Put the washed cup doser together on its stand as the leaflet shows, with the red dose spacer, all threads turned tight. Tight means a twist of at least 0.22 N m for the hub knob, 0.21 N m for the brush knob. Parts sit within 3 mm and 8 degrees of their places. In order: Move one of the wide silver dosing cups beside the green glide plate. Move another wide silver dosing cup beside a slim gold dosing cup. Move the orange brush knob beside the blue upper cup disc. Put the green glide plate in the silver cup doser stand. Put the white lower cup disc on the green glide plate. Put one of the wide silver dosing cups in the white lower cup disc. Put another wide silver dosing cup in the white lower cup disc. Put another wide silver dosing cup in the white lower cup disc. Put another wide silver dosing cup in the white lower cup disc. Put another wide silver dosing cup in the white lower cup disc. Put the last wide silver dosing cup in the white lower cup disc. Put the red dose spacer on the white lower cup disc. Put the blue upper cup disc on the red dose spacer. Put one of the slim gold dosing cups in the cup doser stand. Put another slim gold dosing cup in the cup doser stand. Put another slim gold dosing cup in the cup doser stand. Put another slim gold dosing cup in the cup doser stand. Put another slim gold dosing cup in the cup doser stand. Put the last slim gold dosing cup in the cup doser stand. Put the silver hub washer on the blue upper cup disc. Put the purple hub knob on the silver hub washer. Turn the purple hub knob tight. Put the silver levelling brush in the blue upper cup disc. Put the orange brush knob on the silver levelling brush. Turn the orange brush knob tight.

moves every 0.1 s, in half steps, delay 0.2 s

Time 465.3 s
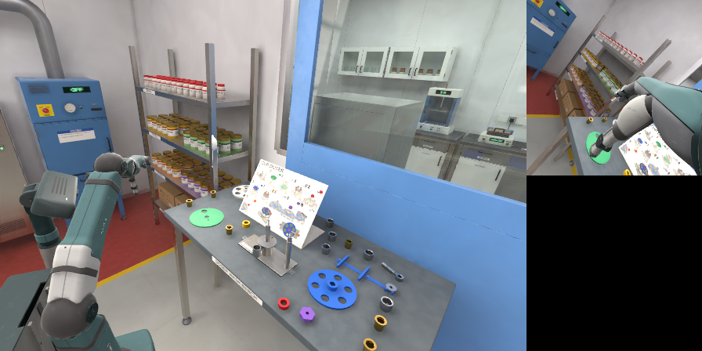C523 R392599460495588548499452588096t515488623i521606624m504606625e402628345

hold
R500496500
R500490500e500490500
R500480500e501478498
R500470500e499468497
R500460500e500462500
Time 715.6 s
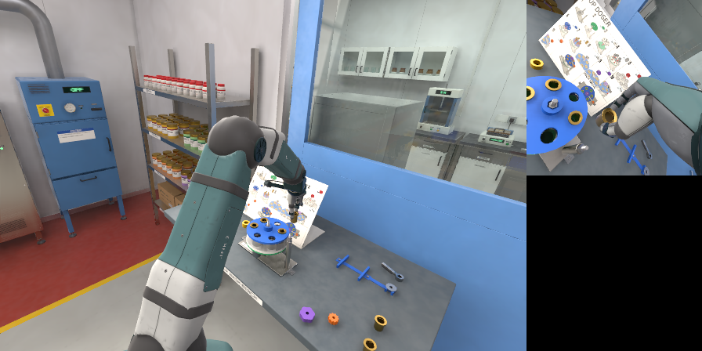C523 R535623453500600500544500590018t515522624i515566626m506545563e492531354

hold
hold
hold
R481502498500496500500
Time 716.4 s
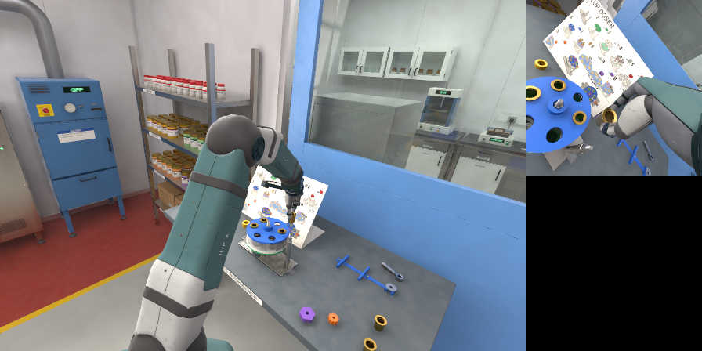C523 R532624452500600500542500591018t515522624i515566626m506545563e490530354

R391514492499482502500
R406532493499484502500
R431550496500488500500
R461554499
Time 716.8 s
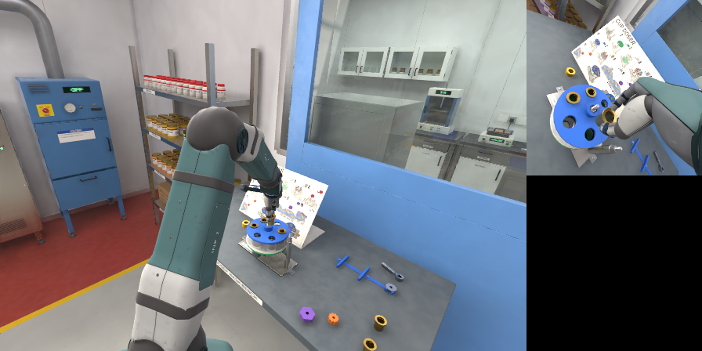C523 R509627450500600500529500596018t515522624i515566626m506545563e482526351

R484544501499498502500
R496524500
R498508499
R498500499
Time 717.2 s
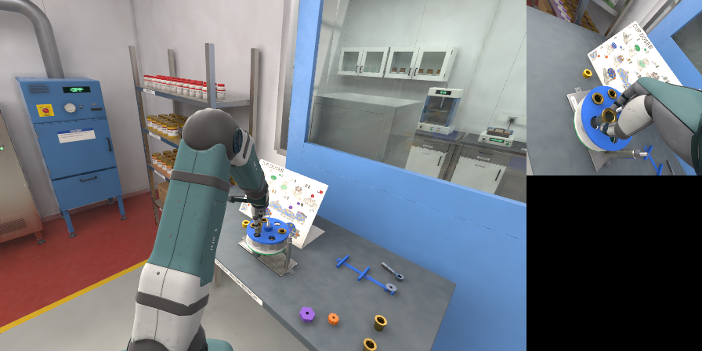C523 R502636450500600500525500597018t515522624i515566626m506545563e482528354

hold
hold
hold
R502502501501502503500
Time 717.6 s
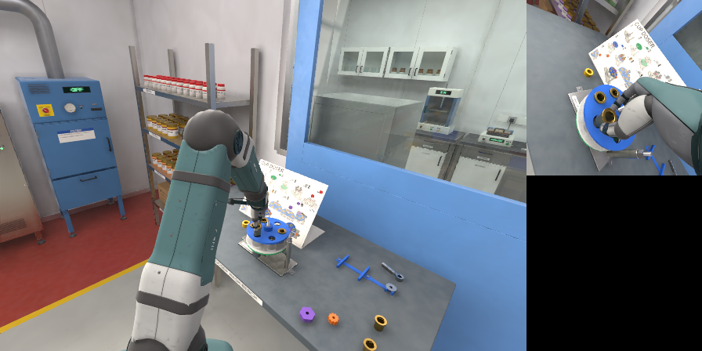C523 R502637450500600500525500597018t515522624i515566626m506545563e482529355

R502506501501506503500
R502518501501504503500
R500528500
R500534500
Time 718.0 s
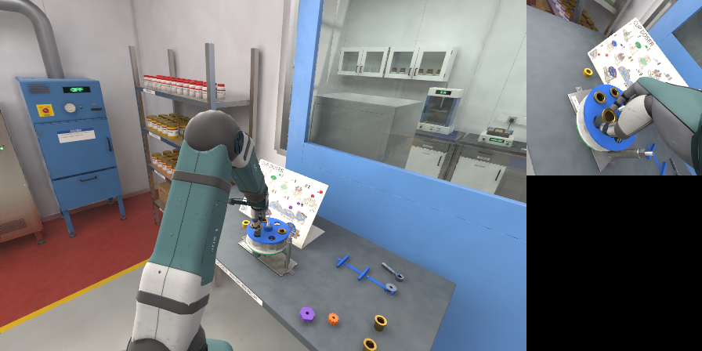C523 R502639450498600500527500596018t515522624i515566626m506545563e482529356

R500532500
R500520500
hold
hold
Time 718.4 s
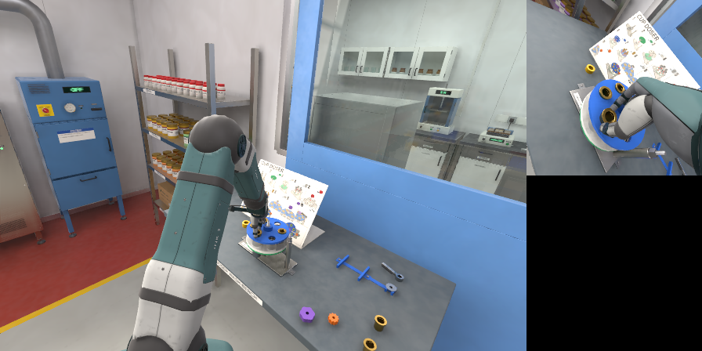C523 R502645450498600500527500596018t515522624i515566626m506545563e483531359

hold
R500496500t502508498i501493498
R501488498t500503500i500498500
R501468498t500499500i500501500
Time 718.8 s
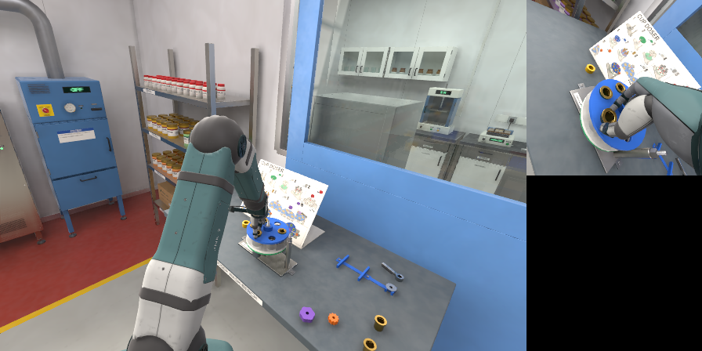C523 R502645450498600500527500596018t515522624i515566626m506545563e483532359

R506450492500502500500t499497500i500503500
R532446464500508500500t500495500i500505500
R560458435500516500500t500490500i500513500m500499505
R581482414500522500500t500493500m500500506
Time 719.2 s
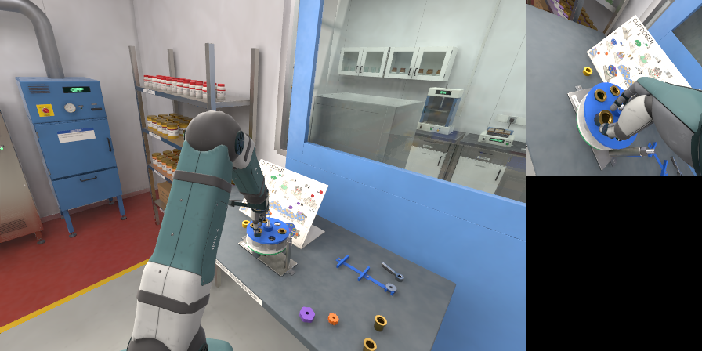C523 R503638448498600501528500596022t515520624i515569626m506545563e482529355

R592502404498524499500t500496500i500507500m500500506
R597512402498526499500m500500506
R600514401498528499500m500499505
R605514404498530499500t500501500
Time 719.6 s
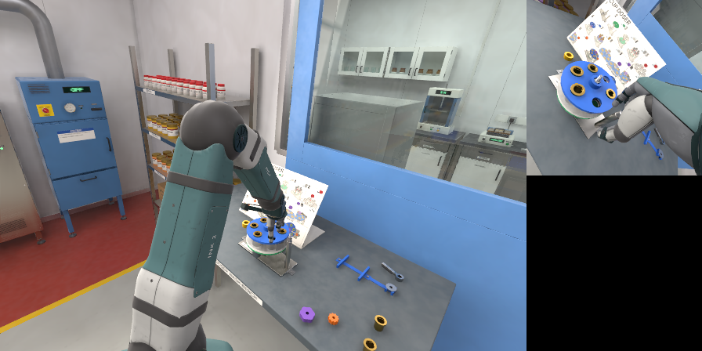C523 R522635428498600501546500589035t515513625i515581626m506544570e485523342

R612514409498530499500
R618514414499530497500m500500501
R623514419499530497500
R627514428498530499500
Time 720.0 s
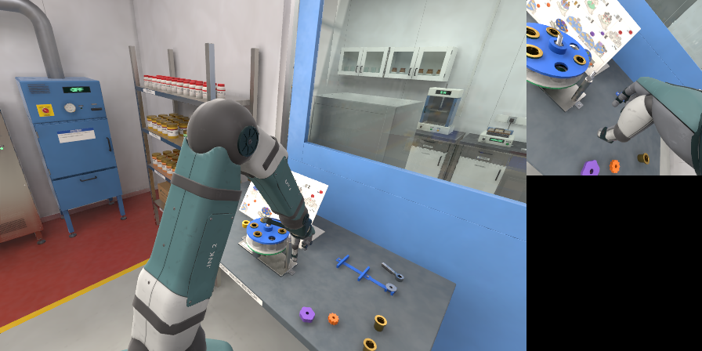C523 R544638410499600501564500577034t515513625i515581626m506544574e491522336

R631514434498528499500
R634518437498526499500
R633522439499526497500
R625540442499522497500
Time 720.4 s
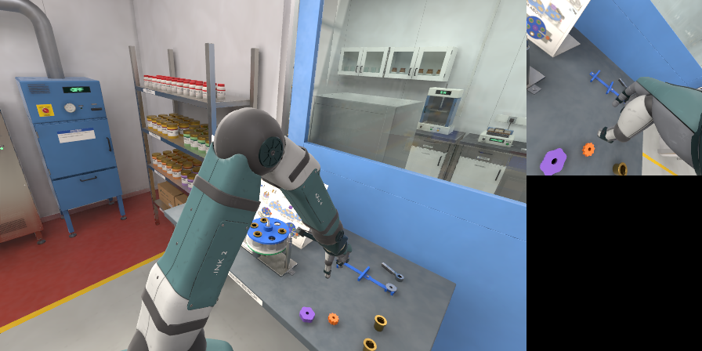C523 R570641396499600500578501562034t515513625i515581626m506544574e502526336

R614560446499520497500
R593582453499516497500
R572592461501512498500
R546580473501508498500
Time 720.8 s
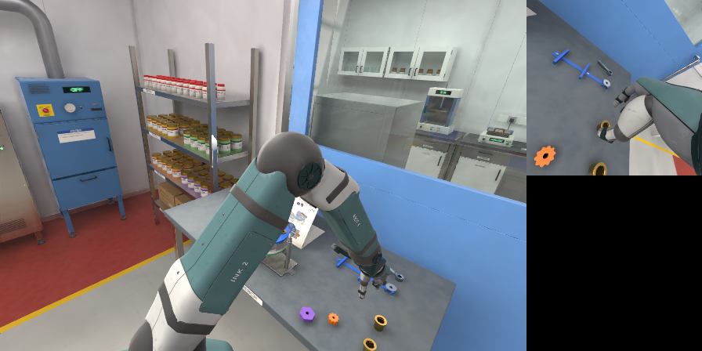C523 R592653386499600500587501550034t515513625i515581626m506544574e518535338

R526560483501504498500
R511532490
hold
hold
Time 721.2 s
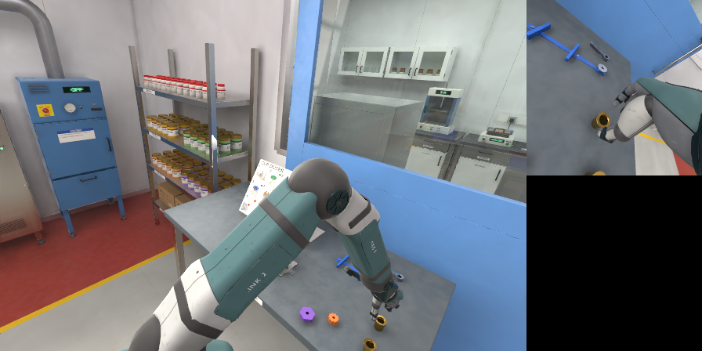C523 R599665383500600500589500546034t515513625i515581626m506544574e526543340

R501500498500500500500
hold
R500504500t500505500i500495500
R500512500
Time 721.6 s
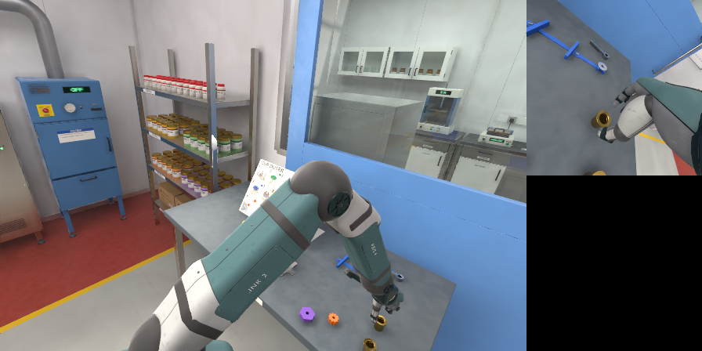C523 R599665382500600500589500546034t515513625i515581626m506544574e527544340

R502522501t500505500i500494500
R502526501t500504500i500493500
R500522500t500504500i500493500
R500514500t500504500i500492500
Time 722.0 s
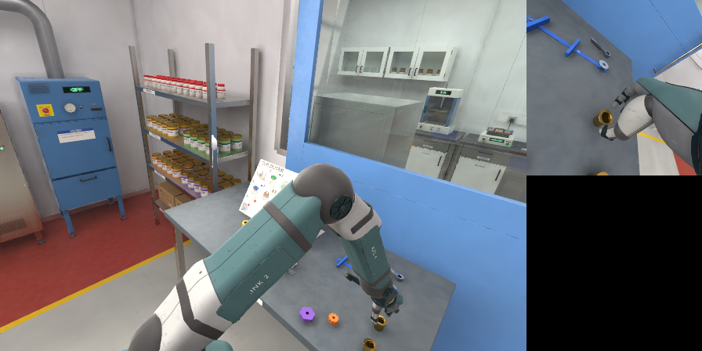C523 R599669382500600500589500546026t515518625i515575626m506544574e528545341

Rt500504500i500492500
Rt500505500i500492500
Rt500502500i500495499
Rt500506499i501492498m500500499
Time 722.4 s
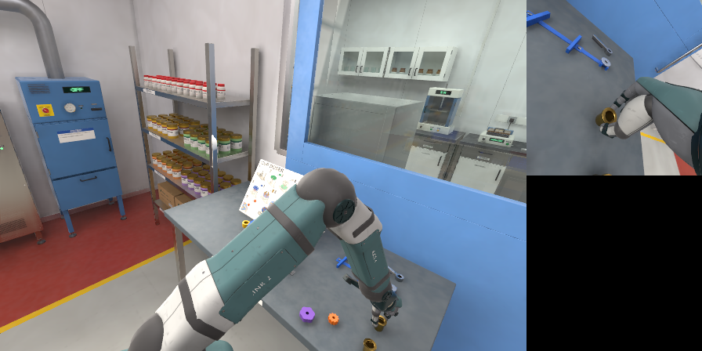C523 R600671382500600500589500546019t515522625i515567626m506544574e530547342

Rt501510497i502489496m500500497
R500496500t501513497i502489496
R500488500m500500497
R498466499t501512498m500500497
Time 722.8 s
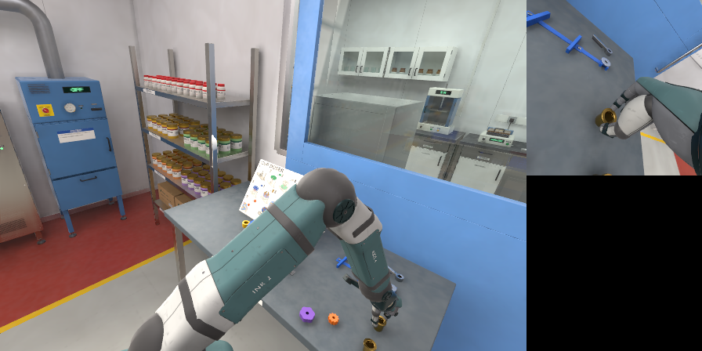C523 R599671382500600500589500546018t515522624i515565625m506544572e529547341

R495442502t501511498m500500497
R472416511500496500500
R447404523500490500500i501490498m500500497
R413418538500484500500
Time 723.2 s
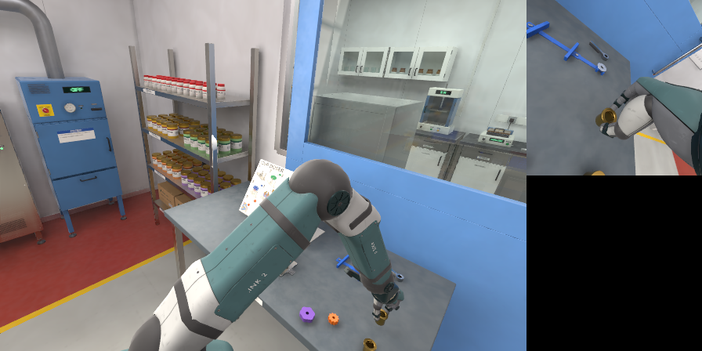C523 R599662383500600500589500547018t515522624i515565625m506544569e526543340

R388442549499480502500
R378460557499476502500m500500497
R375466562499474502500
R374466569499472502500
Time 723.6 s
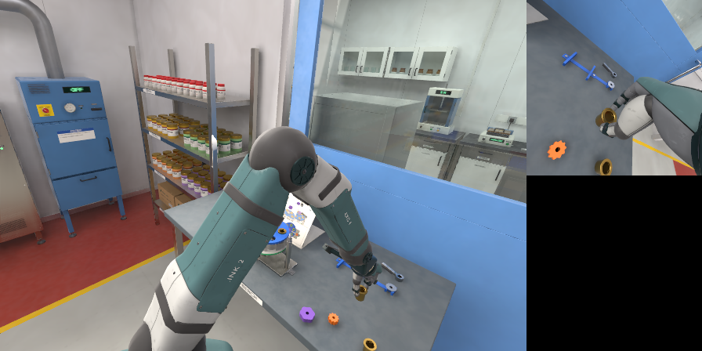C523 R580647391500600500582500557018t515522624i515566626m506544566e511530337

R377466577500470500500t501512498m500501498
R382466586502470501500
R387468593501470503500
R393468600499468502500
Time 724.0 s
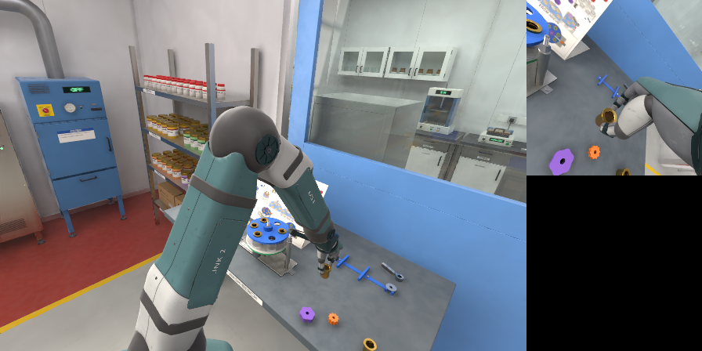C523 R552639407501600500566499575018t515523624i515566626m506545563e494523337

R396468608499468502500
R399468609501470503500
R403472611502472501500
R410488606502476501500
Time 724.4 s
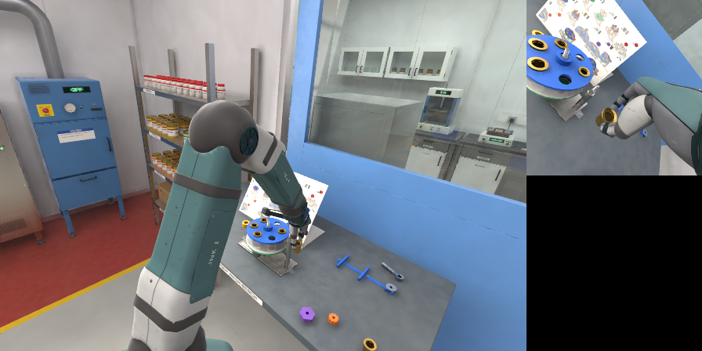C523 R534633425500600499550500586018t515523624i515566626m506545563e489523340

R421510591501480503500
R448532559502488501500
R475544526502494501500
R490532506
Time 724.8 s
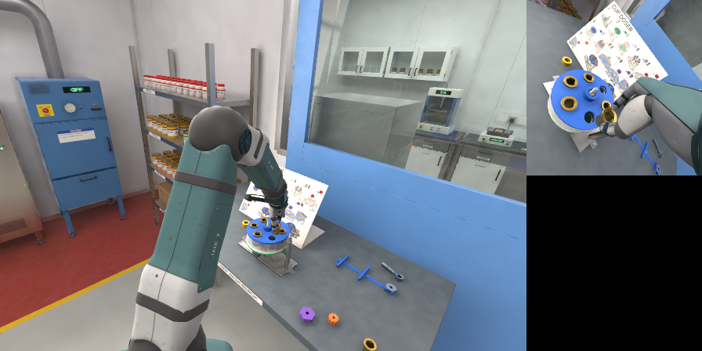C523 R518632444500600500536500593018t515523624i515566626m506545563e486526349

hold
hold
hold
R500504500499502502500
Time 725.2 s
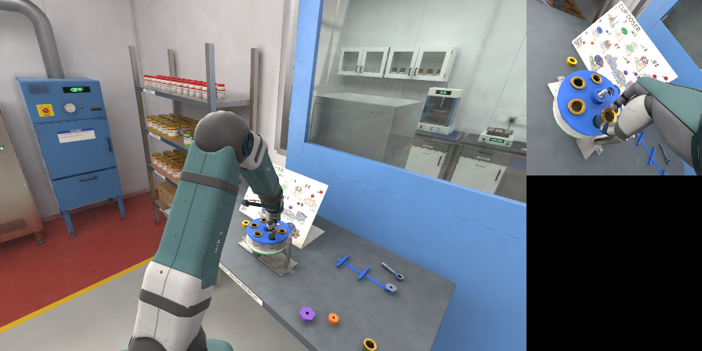C523 R516637446500600500534500594018t515523624i515566626m506545563e486529353

R502508501
R502518501
R502528501
R500534500
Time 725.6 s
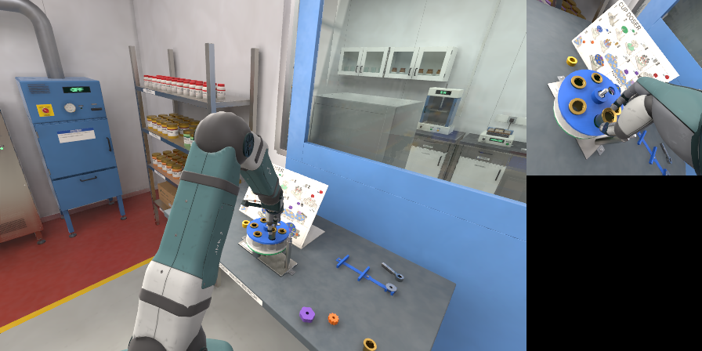C523 R516639446499600500535501594018t515523624i515566626m506545563e487530355

R500530500
R500518500
R500506500
hold
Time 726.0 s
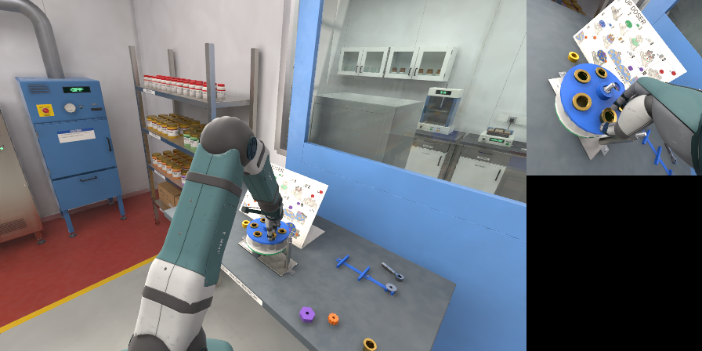C523 R516645446499600500535501594018t515523624i515566626m506545563e488532358

hold
R500498500t500508498i501492498
R500490500t500503499i500497499
R501466498t500499500i500501500
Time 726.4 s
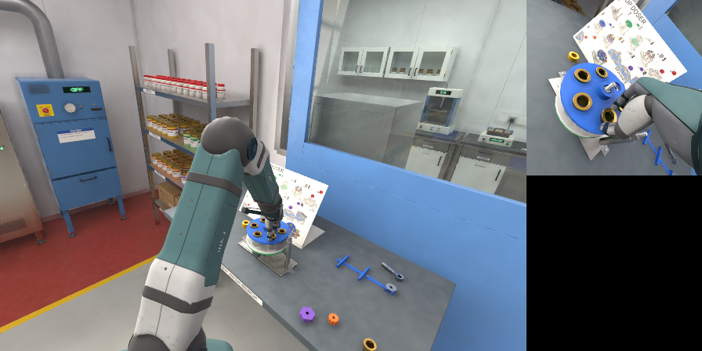C523 R516645446499600500535500594018t515523624i515566626m506545563e488532358

R505444494500502500500t500497500i500503500
R524428469500508500500t500495500i500505500
R546430444500514500500t500488500i500515500m500499505
R567466419500520500500t500493500i500512500m500499506
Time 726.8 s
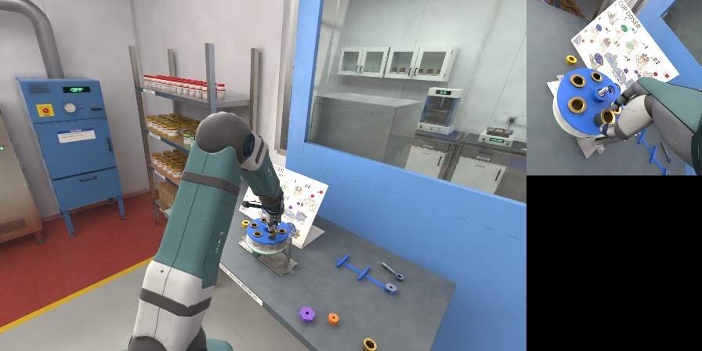C523 R518635444499600500537500593023t515519624i515569626m506545563e486527351

R582506402500524500500t500497500m500500506
R590528394498526499500i500501500m500500506
R593532393498528499500m500500505
R592532391498530499500m500499504
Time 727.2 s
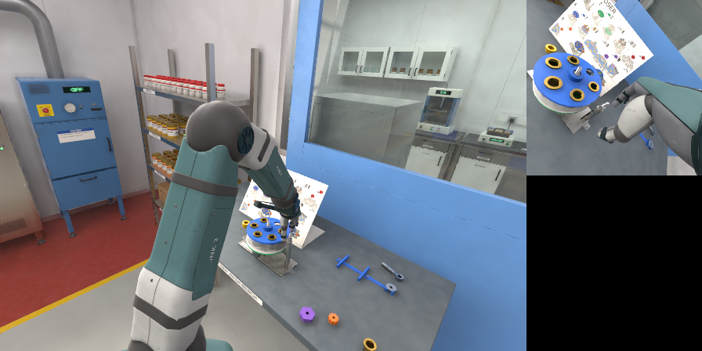C523 R531632427499600501550500587035t515513624i515581626m506544569e487523342

R593534389498530499500
R594534390498532499500
R594534390498532499500m500500501
R593534387499532497500
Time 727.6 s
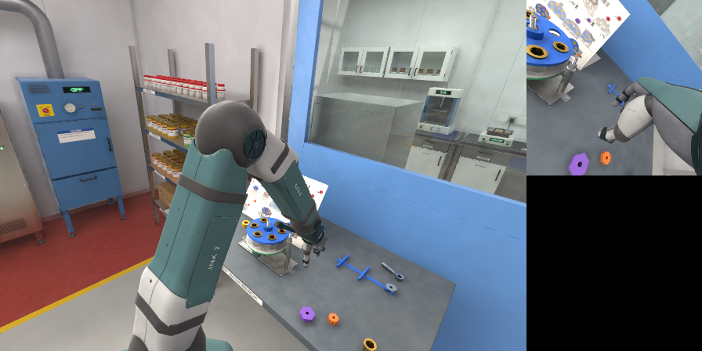C523 R549639405499600500567500574034t515513624i515580626m506543574e492522336

R593536387499532497500
R593538387498532499500
R590546390498530499500
R579564404499526497500
